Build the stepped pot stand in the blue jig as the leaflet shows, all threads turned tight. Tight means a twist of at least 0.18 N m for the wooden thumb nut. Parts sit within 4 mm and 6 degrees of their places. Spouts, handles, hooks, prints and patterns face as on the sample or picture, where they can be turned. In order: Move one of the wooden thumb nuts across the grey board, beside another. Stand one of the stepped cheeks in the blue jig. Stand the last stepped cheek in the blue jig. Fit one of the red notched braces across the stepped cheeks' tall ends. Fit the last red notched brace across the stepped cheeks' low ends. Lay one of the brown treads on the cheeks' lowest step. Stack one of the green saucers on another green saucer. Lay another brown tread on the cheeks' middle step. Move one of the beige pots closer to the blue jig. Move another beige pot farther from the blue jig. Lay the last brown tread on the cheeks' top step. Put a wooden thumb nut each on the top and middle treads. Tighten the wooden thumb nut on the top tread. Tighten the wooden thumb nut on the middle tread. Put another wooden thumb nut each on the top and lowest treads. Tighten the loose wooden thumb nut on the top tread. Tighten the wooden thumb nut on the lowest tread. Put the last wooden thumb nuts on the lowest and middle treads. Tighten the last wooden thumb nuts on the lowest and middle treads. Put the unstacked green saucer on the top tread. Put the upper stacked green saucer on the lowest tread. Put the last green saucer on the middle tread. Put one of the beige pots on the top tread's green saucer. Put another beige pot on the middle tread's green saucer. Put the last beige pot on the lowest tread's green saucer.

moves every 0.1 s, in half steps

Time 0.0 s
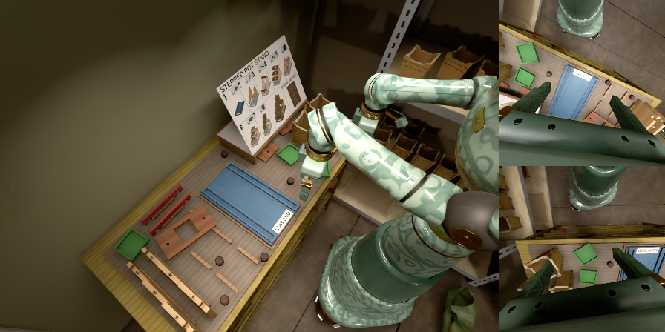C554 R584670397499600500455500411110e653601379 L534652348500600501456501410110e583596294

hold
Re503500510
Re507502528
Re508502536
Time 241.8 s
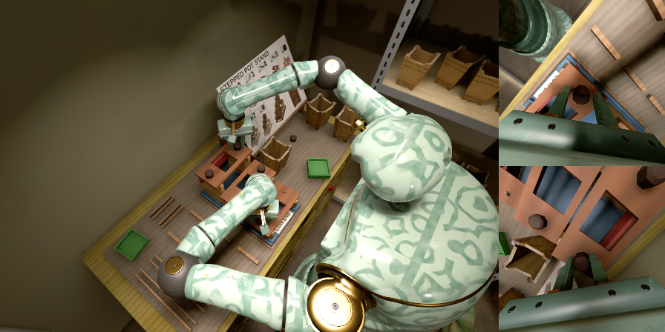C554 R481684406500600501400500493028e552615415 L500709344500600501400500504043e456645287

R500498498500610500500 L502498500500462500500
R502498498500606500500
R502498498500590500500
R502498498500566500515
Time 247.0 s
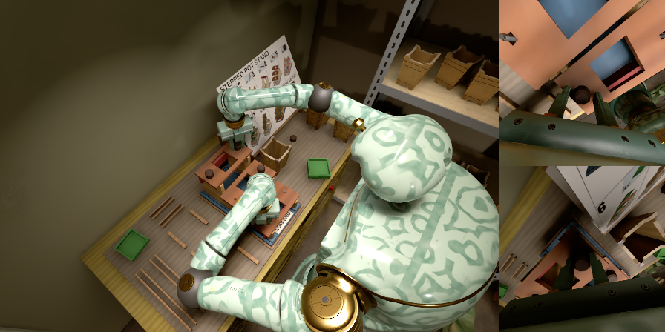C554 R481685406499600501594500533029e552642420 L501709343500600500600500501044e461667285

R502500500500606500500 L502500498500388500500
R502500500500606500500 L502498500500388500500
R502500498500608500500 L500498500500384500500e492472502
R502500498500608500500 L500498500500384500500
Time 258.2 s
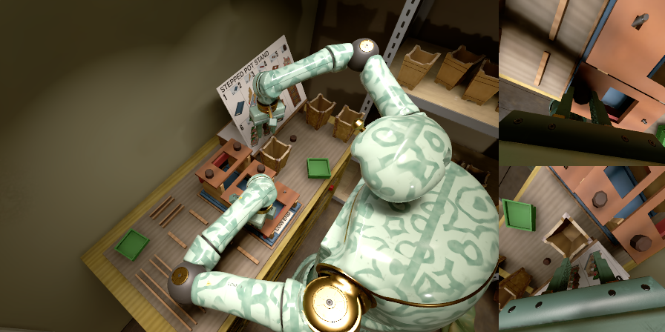C554 R508679416499600501407499463043e580613433 L501709343500600500540500592029e458659285

R551510521500440498500 L502498500500614500500
R549510521500440500500 L502498500500612500500e510530499
R549510521500440500500 L502498500500612500500
R549510519500442498500 L502500500500612500500
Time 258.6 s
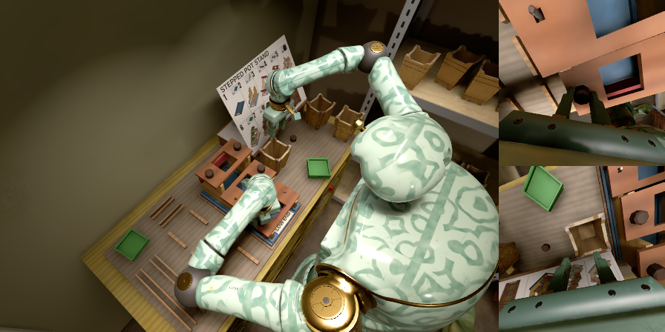C554 R518681421499600501432500427043e590619437 L501710343500600500595500532029e460666285

R549508519500444498500 L502500500500614500500e514532499
R547508516500454500500 L502498500500612500500
R543508516500466500500 L502498500500614500500
R529506512500482500500 L502498500500612500500e518536501
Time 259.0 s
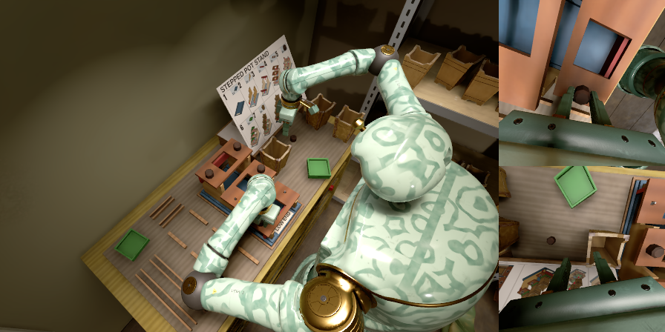C554 R529683425499600501466500406043e600623440 L501710343500600500583500444029e463672284

R516502505 L504498500500612500500
R508500502 L504500500500594500500
R502498500500500498500 L502500498500572500500
L502500498500542500500
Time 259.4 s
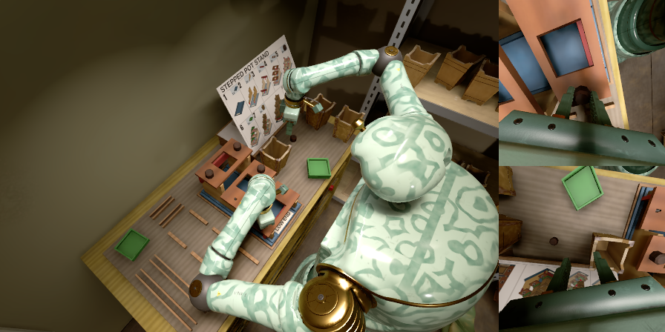C554 R531684426499600501469500405043e603624440 L501710343500600501535501406029e466678284

L502500498500516500514
hold
hold
L500498500500502500500
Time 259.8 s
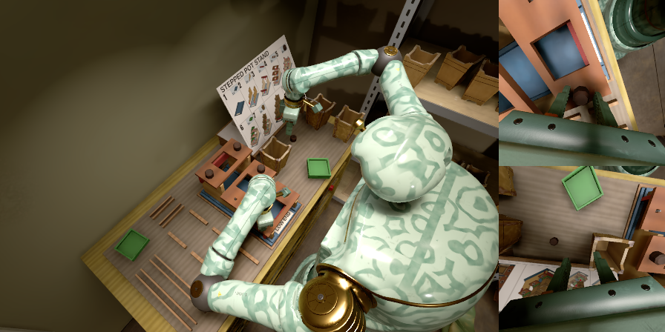C554 R531684426500600501469501405043e602624440 L501710343500600501523501403043e466678284

hold
hold
hold
R504506504500496500500 L500486500
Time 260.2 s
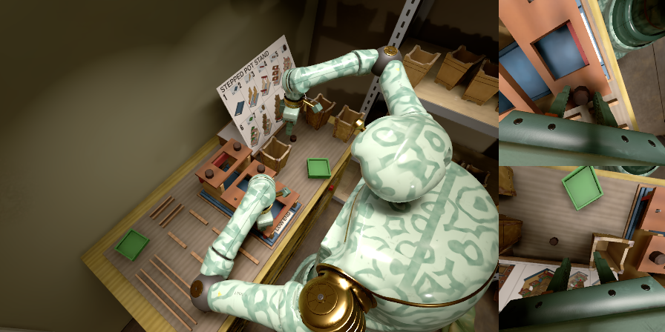C554 R531684426500600501469501405043e602624440 L501709343500600500523500403043e466678284

R505512510500490500500 L500472498500498500500
R509524518500468500500 L495458488500490500500
R511532525500444502497 L489452475500480500500
R513538529500428502500 L480470459500454500500e474460463
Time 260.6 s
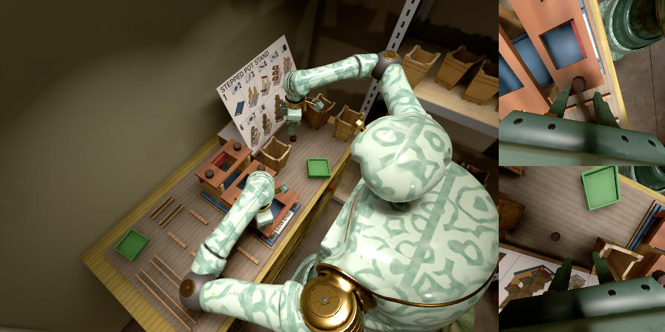C554 R533689430500600500491500400040e604628441 L500702341500600501530501405043e461670284

R514540531500420500500 L473494447498430500497e479476439
R514542531500420500500 L469510442498418498500e486486425
R514542531500418500500 L469514440500414500500e490486419
R514540533502418502500 L473516443500416500500e496488422
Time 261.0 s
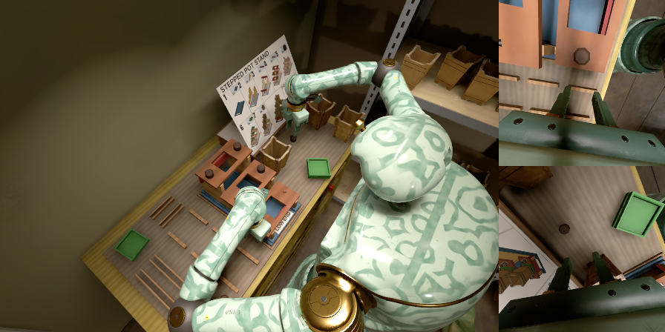C554 R536699437500600500554500416040e608636441 L493703328500600501581500441040e458666269

R514542533502416502500 L473516441500416500500e500488420
R514542531502416500500 L471516442500416500500
R512542531500416500500 L471518442500416500500
R512540531500418500500 L471518442500418500500
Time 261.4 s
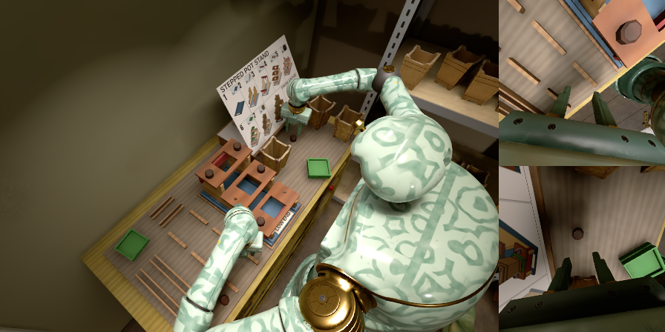C554 R538707443500600500590500456040e610643441 L487706317500600501600500492040e459663251

R514540531500422500500 L471516440498416500500
R513536529502434502500 L471516440498416500500
R511530525502450502500 L471518442500416500500
R507520516500472500500 L471518442500416500500
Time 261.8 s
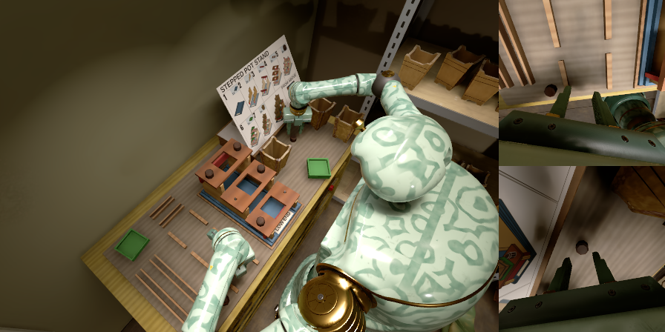C554 R541715449500600500600500502040e612647441 L481710305500600501586499551040e463658235

R504510508500490500500 L471516442500416500500
R502504502 L471516444500418500500
L473516447498424500500
L475514449498438500500
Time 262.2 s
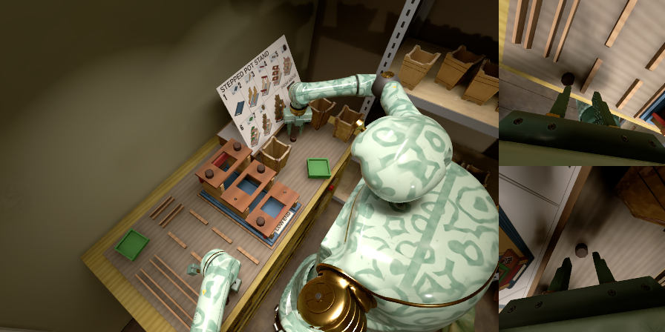C554 R541716450500600500600500507040e612648440 L474714292500600501536499593040e470652221

L476512453500456502500
L484508467500476502500
L493504484
hold
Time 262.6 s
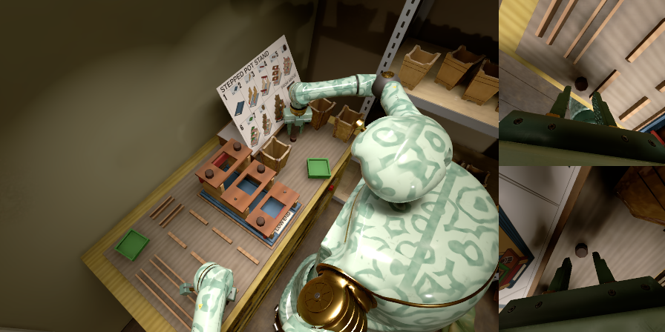C554 R541716450500600500600500507040e612648440 L471716286500600501521499598040e474647215

L500500498
hold
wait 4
R500504500 L500502500500502500500
R500512500 L500508500500508500500
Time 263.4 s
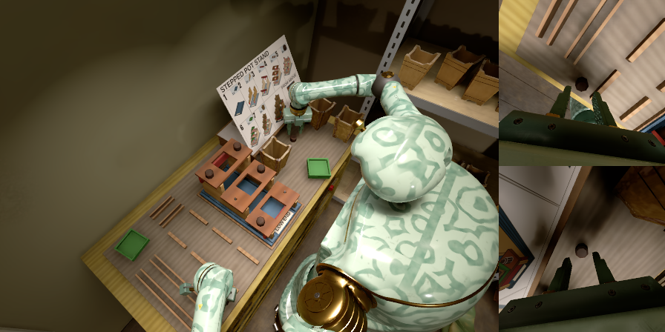C554 R541716450500600500600500507040e612648440 L471716286499600500522500597040e474647215

R500528500e494504500 L500512500500520500500
R502540500 L500516498500532498500
R502542500 L500526498500532498500
R502536498 L500536500502526500500
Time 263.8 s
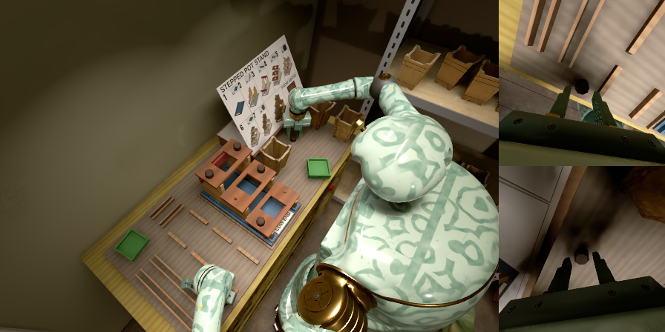C554 R541723451500600500600500507040e611650440 L471719286500600500538500593040e474648216

R500524500 L502536500502516500500
R500514500500500500460 L502532498
L500522498
L500512500
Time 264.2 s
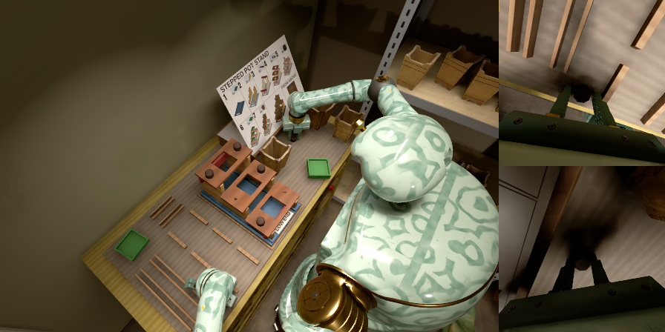C554 R541727451500600500600500507029e610652440 L471727286500600501547499588040e473651216

hold
L500502500
L500500500500500500460
hold
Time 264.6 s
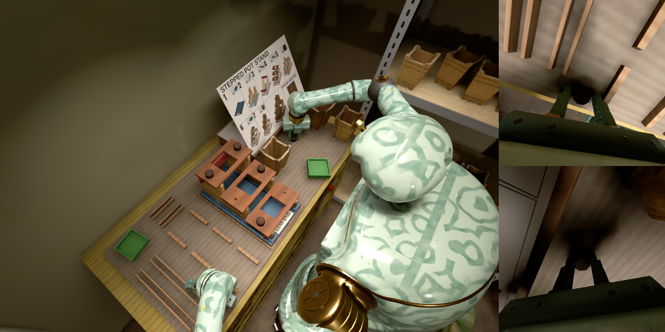C554 R541727451500600500600500507028e610652440 L471728286500600501547499589032e473651217

hold
hold
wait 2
R500492500 L502492500
R502482496 L502480502500496500500
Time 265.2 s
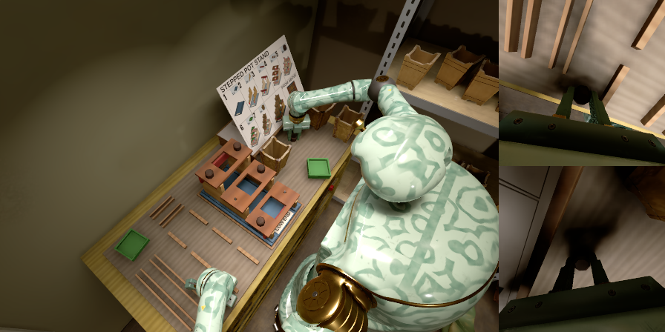C554 R541727451500600500600500507028e610652440 L471726286500600501546499589028e473651217

R505468484502490500500 L501464514500484502500
R510458468502476500500 L505452528500466500500
R515460445500450500500 L508454546500440500500
R518466425498426500500 L507458558498418500500
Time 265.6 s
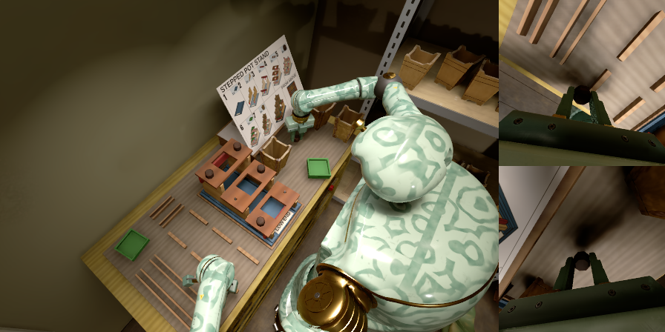C554 R543719442499600501595500532028e614649440 L472717294500600501515499599028e471652220

R520472413498414498500 L509462567498408500500
R523474409498410498500 L509466569500406500500
R519476409498410500500 L507468566500406500500
R515476407498408500500 L509466569500404500500
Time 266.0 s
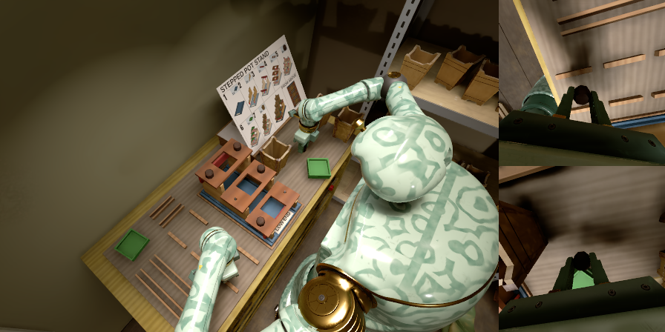C554 R547713423499600501555500583028e618648440 L473710308500600500449500586028e463657234

R505476408498408500500e478496503 L509466569500406500500
R495474408500408500500e460496506 L509468569500406500500
R485474409500408500500 L509468567500404500500
R474474413498408498500 L509468567500404500500
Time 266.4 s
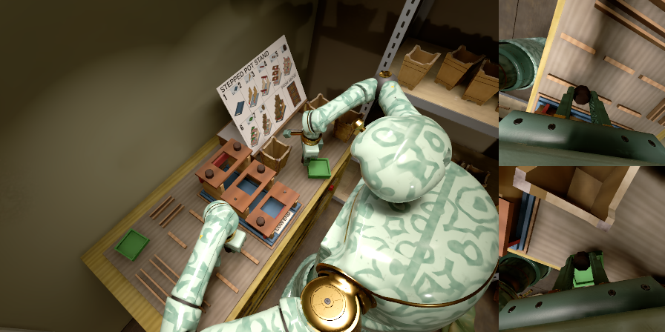C554 R546709406499600501500499600028e610648441 L475704321500600500409500542028e456654251

R464474416498408498500 L509466569502404500500
R456474420498410500500 L509466569502406500500
R448474423498410502500 L509466567502404500500
R444476425500410502500 L509466569500404500500
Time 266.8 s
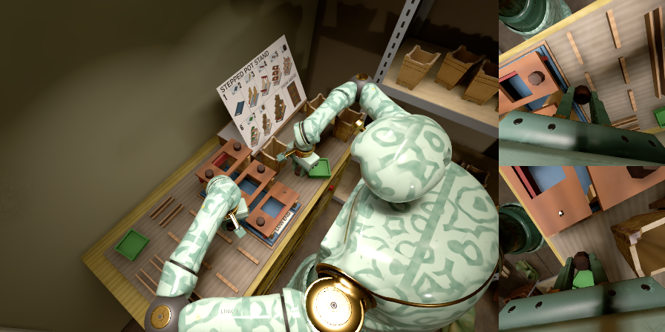C554 R536703387500600500431500572028e590649439 L477696337500600501406501466028e453646266

R444480427500412500500 L509466569500404500500
R446484429500418500500 L509466569502404500500
R455500444498444502500 L509468567502408500500e509458563
R468514458498470502500 L509472565502414500500e513464561
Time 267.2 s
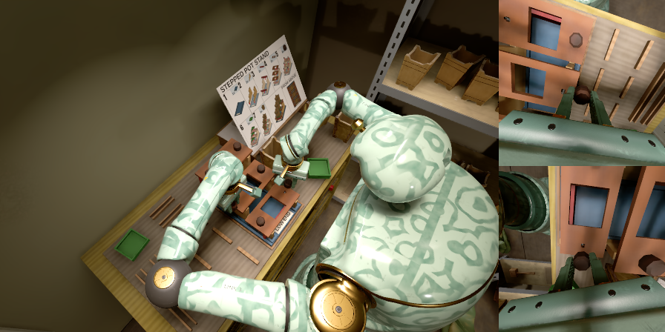C554 R525701374500600500405500530028e570650432 L479689351501600501449501414028e454635281

R483518479500488502500 L509488561500434500500
R494512494500496500500 L507504550500458500500
R500506500 L504512530502480500500
L501510510
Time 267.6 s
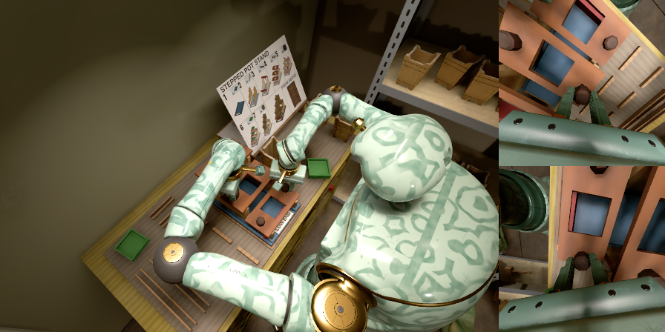C554 R524704372500600500404500527028e567653430 L480690361501600501474501403028e457632291

hold
L500502498
hold
hold
hold
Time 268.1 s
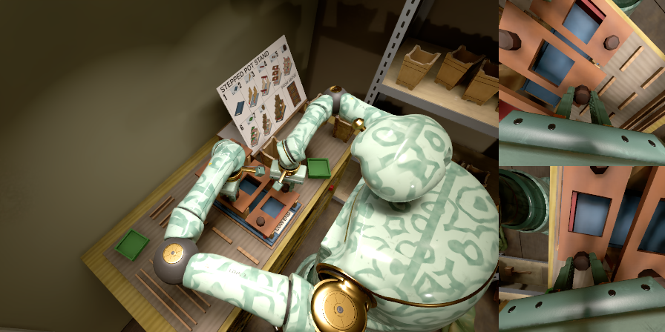C554 R524704372500600500404500527028e568653430 L480691360501600501474501403028e457633291

hold
hold
R502504500 L500504498500500502500
R502508500500500502500 L500508500
R500514500 L502514500
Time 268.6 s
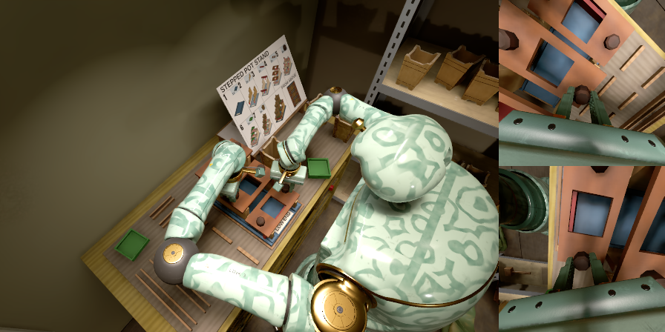C554 R524705372499600500404499527028e568654430 L480692360500600501474501403028e457634291

R500516500 L502516500
R500518498 L500518500
R502516498 L500516500
R502510500 L500510500
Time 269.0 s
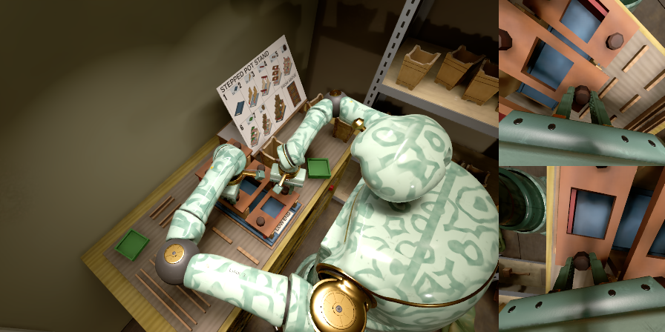C554 R524708372499600500404499527028e569657429 L479695360500600501474501403028e457636292

R500506500 L502506500
L502500500
L502500500500500500500
hold
hold
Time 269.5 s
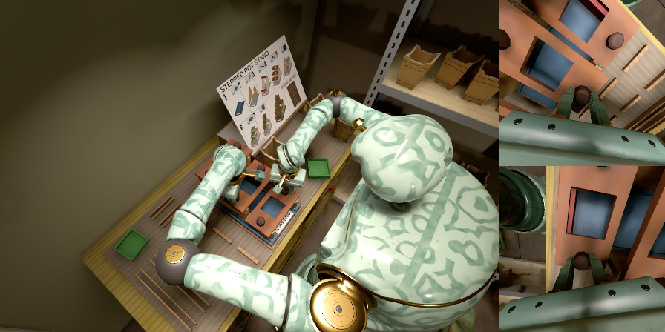C554 R524709372499600500404499527028e569658429 L479696360500600501474501403028e457636292

R500502500500530500500 L502500500500530500500
R500502500500564500500 L502500500500562500500
R500502500500592500500 L502500500500588500500
R500502500500608500500 L502500500498604500500e502538502
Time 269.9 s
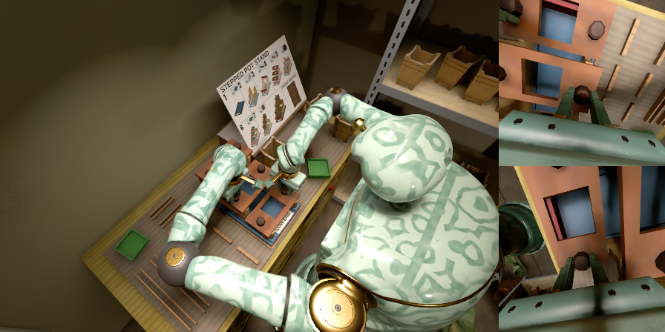C554 R524709372499600500428499569028e568654430 L479696360500600501432500426028e457639291

R500502500500616500500 L502500500498614500500
R500502500500616500500 L502500500498614500500
R500502500500618500500 L502500500498614500500
R500502498500618500500 L500500500498612500500
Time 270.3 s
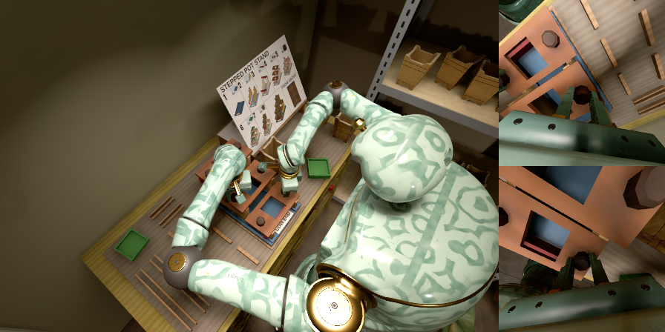C554 R524709372499600501493499600028e567648430 L480696360500600501401500489028e457647291

R500502498500618500500e494480500 L500500500500614500500e506540502
R500502498500616500500 L500500500500612500500
R500502498498616500500 L500500500500612500500
R500502498498618500500 L500500500500614500500e510538505
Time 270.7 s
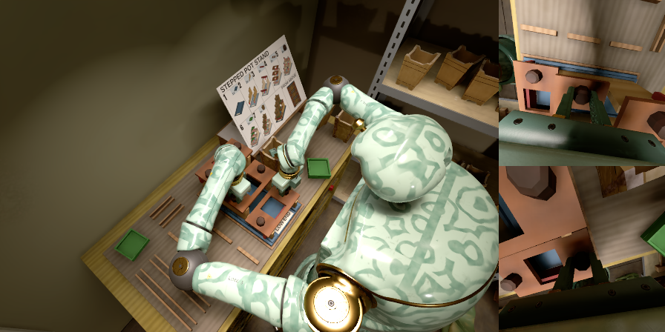C554 R524709372499600501578500563028e566643430 L480696360500600501432500573028e458654292

R500502498500616500500 L500500500500612500500
R500502498500618500500 L500500500500612500500
R500502498498616500500 L500500500500610500500e514536507
R500502498498616500500 L500500500500612500500
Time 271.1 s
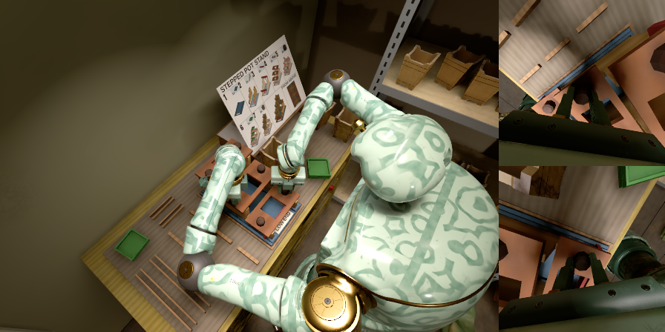C554 R524709372499600500599501484028e565637430 L480696360500600501507499600028e461662293

R500502498500616500500 L500500500500612500500e506510502
R500502498500618500500 L500500500498614500500e500498500
R500502498500616500500 L500500498498612500500e500498500
R500502498500616500500 L500500498498612500500e500500500
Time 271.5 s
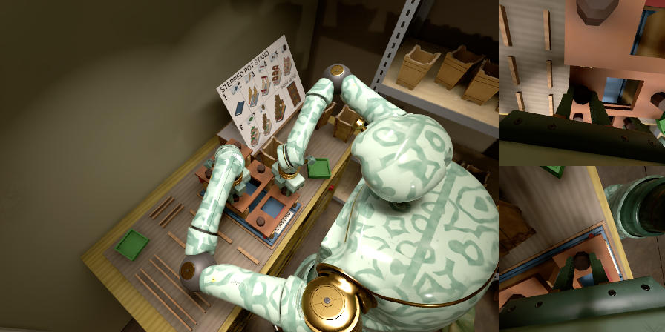C554 R524709372499600501553501415028e563631428 L480696360501600501578499562028e462664293

R500502498500618500500 L500500498500614500500e500498500
R500502498500618500500 L500500498498612500500e498494500
R500502498500616500500 L500500498498610500500e500498502
R500502498500616500500 L500500500500612500500e500502502
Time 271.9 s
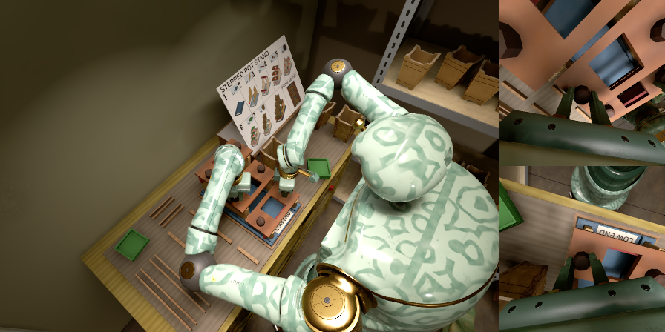C554 R524709372500600501471500404028e562625427 L480696360501600500599499485028e462663293

R500502498500618500500 L500500500500614500500e500500500
R500502498500616500500 L500500500500612500500
R500502498500616500500 L502500500500612500500
R500502498500614500500e493478488 L502500500500610500500
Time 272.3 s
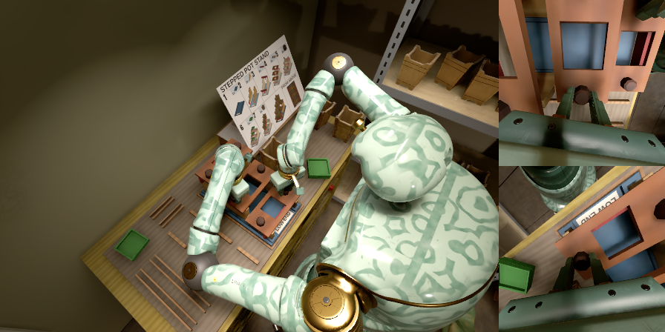C554 R524709372500600501409500458028e560618424 L479696360500600500557500418028e463666294

R500502498500596500500 L502500500500592500500
R500502498500574500515 L502500500500570500515e520534509
R500502498500542500500 L500500500502540500500
hold
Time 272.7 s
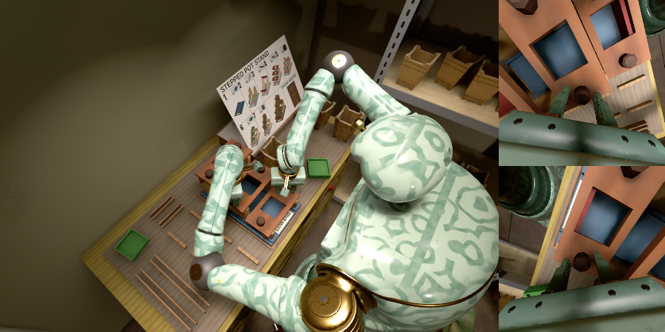C554 R524709372500600501400500500043e559615422 L479697360500600500518500402043e466672295

L500500500500502500500
hold
hold
hold
R500498500500472500500 L502500498500470500500
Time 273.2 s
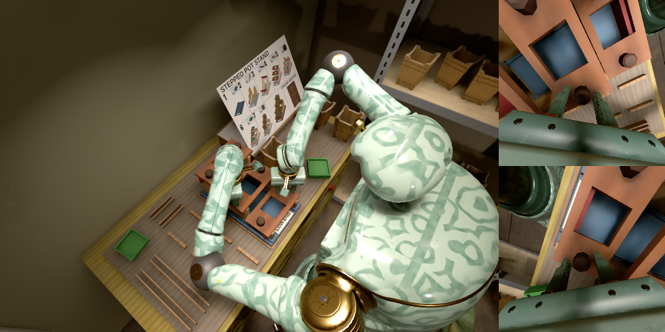C554 R524709372500600501400500501043e559615422 L479697360500600500517500401043e466672295

R500498500500440500500 L502500498500436500500
R500500498500414500500 L500498500500410500500
R502500498500400500500 L500498500500396500500
R500500500500394500500 L500498498500388500500
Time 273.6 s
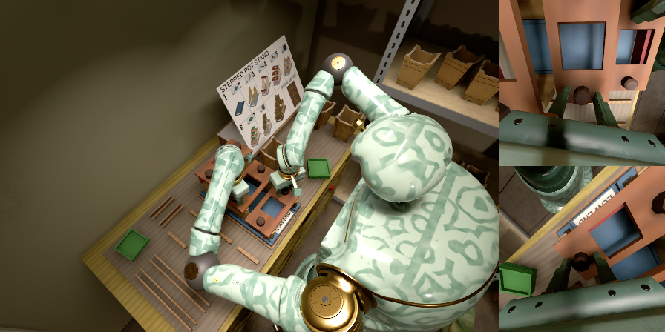C554 R524709372500600500415500447043e560619424 L480697360500600500570500428043e463666294

R500500500500392500500 L500498498500386500500
R500500498500394500500 L500498500500388500500
R502500500500392500500 L502500500500386500500
R502500500500392500500 L500500500502386500500
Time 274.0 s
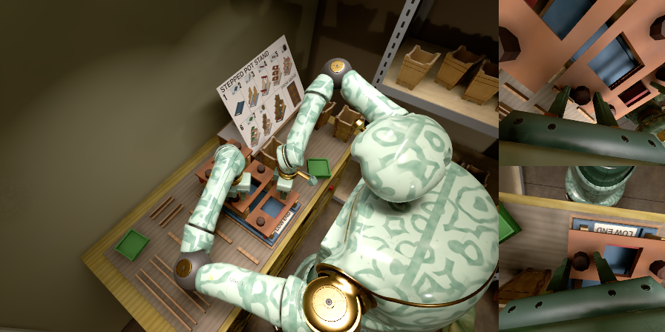C554 R524709372500600500478500402043e561625426 L479697360500600500600500504043e459657292

R500498498500392500500 L502498498502388500500
R500498498500392500500e507532510 L502498498500388500500e492470496
R502500500500390500500 L500498498500386500500
R502500500500392500500 L500500500500386500500e496478498
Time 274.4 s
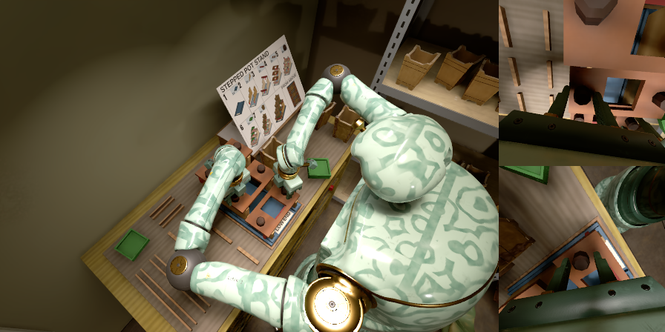C554 R524709372500600500555500416043e563631428 L479697360500600501564499577043e458650291

R500500500500394500500 L500498500500388500500
R500500500500392500500 L502498500500388500500
R500500500500390500500 L502498500500386500500
R500500498500392502500 L502498500500386500500e498472502
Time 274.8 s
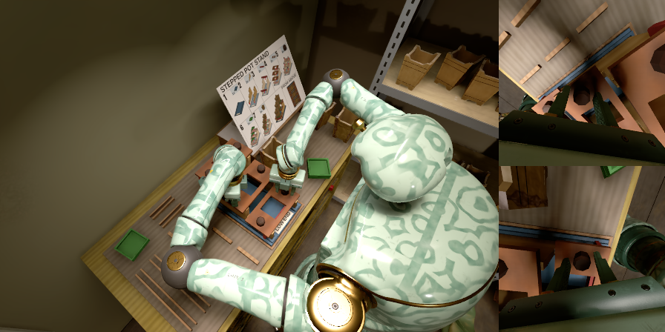C554 R524709372500600500598500480043e564636429 L480696360500600501487499599043e457644291

R500500498500392502500 L500498498500386500500
R502498498500392500500 L500500498500386500500
R502498500500390500500 L500500500500386500500
R502500500500392500500 L502498500500386500500
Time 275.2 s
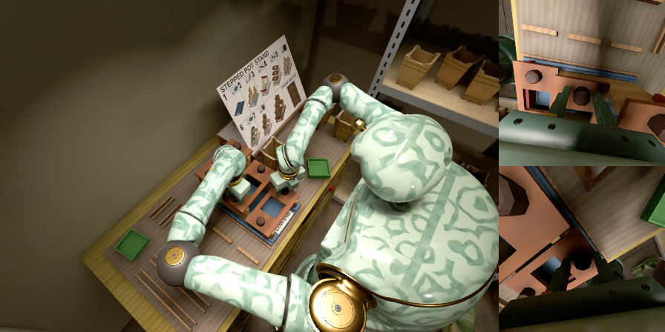C554 R524709372500600500583500556043e565641430 L479697360500600501418500557043e457637291

R500500500500392500500 L502498500500390500500
R500500500500392500500 L502498498500406500500
R500500500500396500500 L500500498500430500500
R502500500500410502500 L500498500500462500500
